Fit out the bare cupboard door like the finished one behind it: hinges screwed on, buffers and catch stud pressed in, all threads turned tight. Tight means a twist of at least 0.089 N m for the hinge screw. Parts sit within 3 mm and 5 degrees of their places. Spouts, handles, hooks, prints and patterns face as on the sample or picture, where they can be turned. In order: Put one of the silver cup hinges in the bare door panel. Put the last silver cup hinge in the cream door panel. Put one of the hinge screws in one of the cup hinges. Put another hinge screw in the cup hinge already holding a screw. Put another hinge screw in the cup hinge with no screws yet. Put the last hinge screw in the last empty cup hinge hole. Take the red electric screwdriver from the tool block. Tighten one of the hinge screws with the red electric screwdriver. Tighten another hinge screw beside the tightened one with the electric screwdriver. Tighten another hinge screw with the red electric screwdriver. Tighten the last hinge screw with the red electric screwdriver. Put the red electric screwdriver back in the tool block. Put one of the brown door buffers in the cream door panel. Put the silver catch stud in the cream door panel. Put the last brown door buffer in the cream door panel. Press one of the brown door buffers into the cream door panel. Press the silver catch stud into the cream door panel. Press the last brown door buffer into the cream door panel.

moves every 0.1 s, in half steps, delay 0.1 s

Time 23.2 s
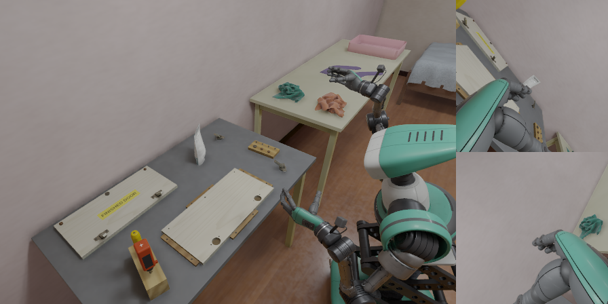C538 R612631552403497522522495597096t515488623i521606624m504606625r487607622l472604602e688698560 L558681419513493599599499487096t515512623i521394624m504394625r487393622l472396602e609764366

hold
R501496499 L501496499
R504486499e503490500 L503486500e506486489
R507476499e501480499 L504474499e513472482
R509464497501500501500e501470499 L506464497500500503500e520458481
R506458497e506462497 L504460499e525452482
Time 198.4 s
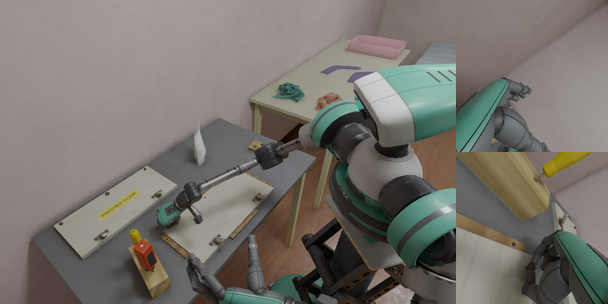C538 R431740429482596523412495452003t517533606i518559608m506543569r490541561l479540555e535677466 L493618323466492594594498534096t515512623i521394624m504394625r487393622l472396602e586688296

hold
R500502500
hold
hold
Rt499501499
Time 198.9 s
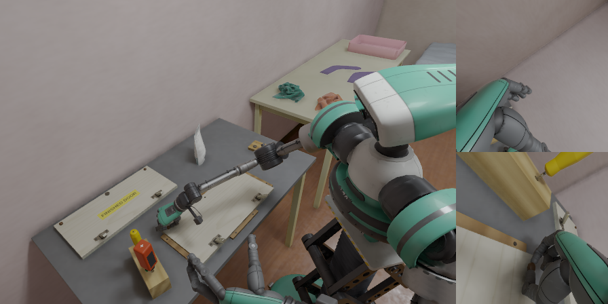C538 R431741429482596523412495452003t517533606i518559608m506543569r490541561l479540555e535678466 L493617323466492594594498534096t515512623i521394624m504394625r487393622l472396602e586688296

Rt500501500i500499500
Rt500499500i500501500
hold
Rt500497500i500502499
Rt500497501i499503500
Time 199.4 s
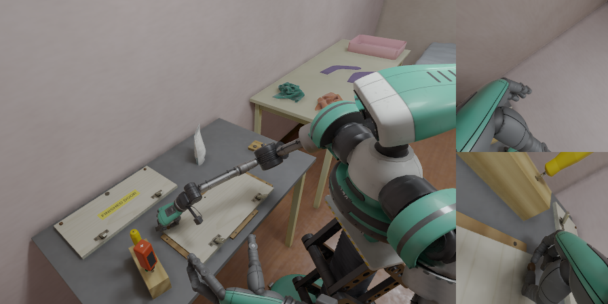C538 R431741429482596523412495452005t517531606i518561608m506543569r490541561l479540555e535678466 L493617323466492594594498534096t515512623i521394624m504394625r487393622l472396602e586688296

Rt500494500i499507500m500500501r500500501l500500501
Rt500493500i499509500m500500503r500500502l500500502
Rm500500504
Rm500500504r500500502l500500502
Rr500500502
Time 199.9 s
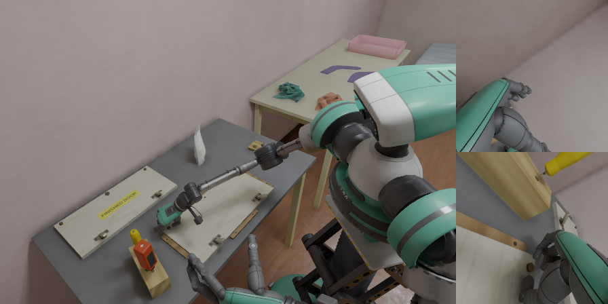C538 R431741429482596523412495452018t517523607i517570608m506543573r490541563l478540558e535678466 L493617323466492594594498534096t515512623i521394624m504394625r487393622l472396602e586688296

Rm500500502r500500502
R500500500r500500502l500499501
hold
Rr500499501
R500490500l501500501
R501478501l501500501
R504472504500504500500
R508474509500510500500
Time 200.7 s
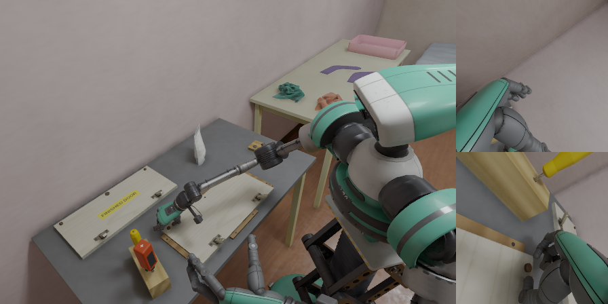C538 R431738429482596523412495452019t517523607i517571608m506543574r490540566l479539560e535677467 L493618323466492594594498534096t515512623i521394624m504394625r487393622l472396602e586688296

R518476525500520500500
R530478540500528500500e522502537
R542482556500534500500
R551486565500538500500
R553490571500540500500
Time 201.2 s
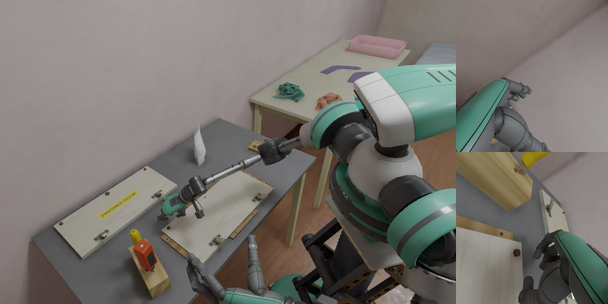C538 R439733439487596526404495473019t517523607i517571608m506543574r490540566l479539560e542678477 L493618323466492594594498534096t515512623i521394624m504394625r487393622l472396602e586688296

R552492572500540500500
R553494574500540500500
R555494572500540500500
R555494572500540500500
R555494575500538500500
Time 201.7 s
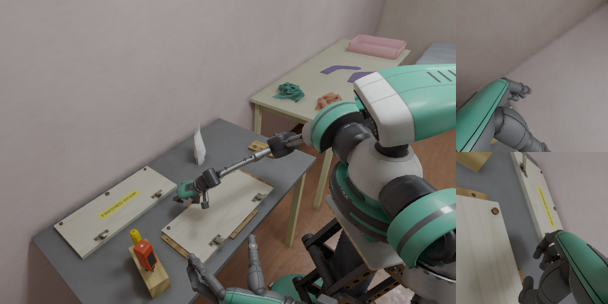C538 R453731457496596529401493509019t517523607i517571608m506543574r490540566l479539560e553678488 L493618323466492594594498534096t515512623i521394624m504394625r487393622l472396602e586688296

R555496575501538499500
R555496575500540497500e529482533
R555496575499540499500
R555496575500540500500
R556498574501540499500
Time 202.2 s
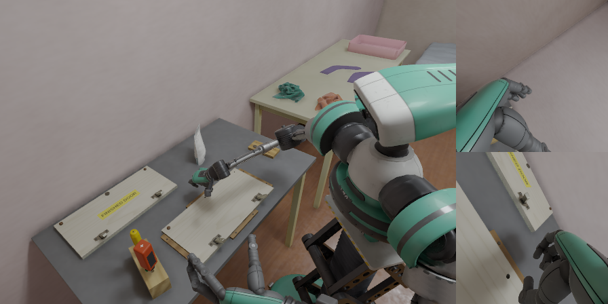C538 R467729477506596528410493542019t517523607i517571608m506543574r490540566l479539560e562674497 L493617323466492594594498534096t515512623i521394624m504394625r487393622l472396602e586688296

R553496574500540497500
R555496575499540499500
R555498575500540500500
R555498575500538500500
R555498575500538500500e525476523
